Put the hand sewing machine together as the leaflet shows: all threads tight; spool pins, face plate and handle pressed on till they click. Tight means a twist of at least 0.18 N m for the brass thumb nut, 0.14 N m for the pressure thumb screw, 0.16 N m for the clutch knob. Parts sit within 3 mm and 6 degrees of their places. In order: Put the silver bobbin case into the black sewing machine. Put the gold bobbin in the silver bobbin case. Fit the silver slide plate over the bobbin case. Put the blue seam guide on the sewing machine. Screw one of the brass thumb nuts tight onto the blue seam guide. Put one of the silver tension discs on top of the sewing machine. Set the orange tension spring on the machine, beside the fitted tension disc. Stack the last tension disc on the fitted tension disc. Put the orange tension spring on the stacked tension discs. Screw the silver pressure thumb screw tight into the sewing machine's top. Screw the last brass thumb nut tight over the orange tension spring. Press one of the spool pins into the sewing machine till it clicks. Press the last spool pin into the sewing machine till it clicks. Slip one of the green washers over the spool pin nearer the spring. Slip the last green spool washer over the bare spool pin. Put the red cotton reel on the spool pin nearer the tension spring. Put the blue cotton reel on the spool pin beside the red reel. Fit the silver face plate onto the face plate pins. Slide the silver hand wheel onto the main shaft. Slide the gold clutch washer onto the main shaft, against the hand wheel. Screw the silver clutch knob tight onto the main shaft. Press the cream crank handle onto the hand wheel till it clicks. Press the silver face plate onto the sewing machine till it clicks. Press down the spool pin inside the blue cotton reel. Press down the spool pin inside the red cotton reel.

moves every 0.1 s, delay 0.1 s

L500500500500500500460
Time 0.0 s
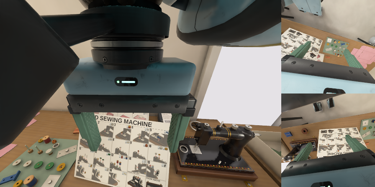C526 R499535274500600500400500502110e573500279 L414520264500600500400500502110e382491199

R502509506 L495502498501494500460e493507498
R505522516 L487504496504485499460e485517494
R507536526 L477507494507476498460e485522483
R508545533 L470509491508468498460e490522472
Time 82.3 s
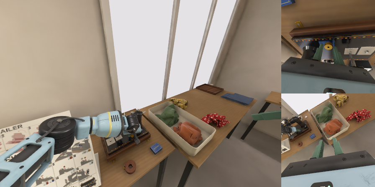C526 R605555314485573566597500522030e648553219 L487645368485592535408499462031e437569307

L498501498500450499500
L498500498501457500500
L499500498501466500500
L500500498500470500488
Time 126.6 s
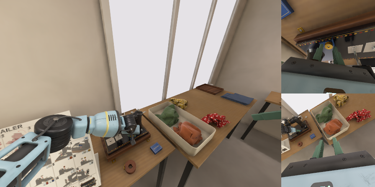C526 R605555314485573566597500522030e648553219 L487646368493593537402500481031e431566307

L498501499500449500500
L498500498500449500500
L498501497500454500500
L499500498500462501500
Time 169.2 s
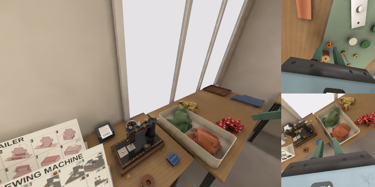C526 R605555314485573566597500522030e648553220 L310657238500600500559500419033e360560196

hold
hold
hold
hold
L502506500
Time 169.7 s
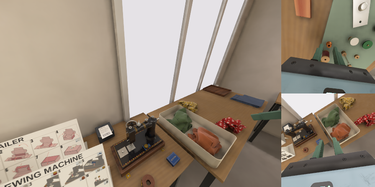C526 R605555314485573566597500522030e648553220 L310657238500600500560500420033e360560197

L503512499
L502513499
L500510500
L500507501
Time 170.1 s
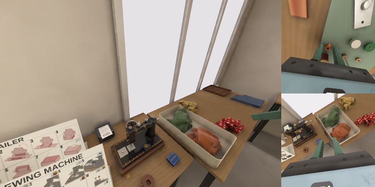C526 R605555314485573566597500522030e648553220 L311662238500600500560500420033e360561198

L500504501
hold
hold
L500500499500500500482
hold
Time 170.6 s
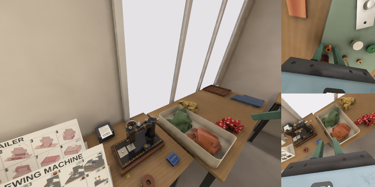C526 R605555314485573566597500522030e648553220 L311663238500600500560500420033e359562199

L500500500
hold
hold
L500500500500500500494
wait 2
L500490501500501500500
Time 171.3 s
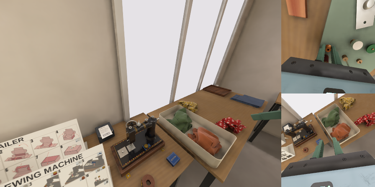C526 R605555314485573566597500522030e648553220 L311663238500600500560500420020e359562199

L501479504500502500500e503494490
L504470512500504500500
L507464522500507500500
L512459531499509500500
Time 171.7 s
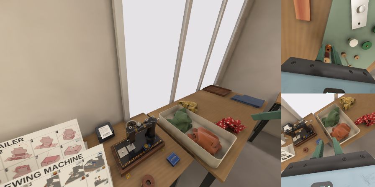C526 R605555314485573566597500522030e648553220 L311655241500600500557500418020e360559196

L517457537499510500500e499489501
L521458541500511500500e498493504
L524461542500511500500e497494508
L528463542500511499500e496496512
